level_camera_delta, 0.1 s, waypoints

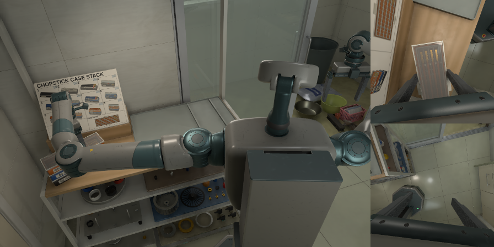R 650 673 988, 0 100 0, 100 0 -8, 128. L -570 823 934, 0 100 0, 64 0 -77, 94. Base. Camera 951, -4 61 79, 100 7 0

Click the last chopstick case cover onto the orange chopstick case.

R499500501500500500500 L498498500500500500490 B500500500
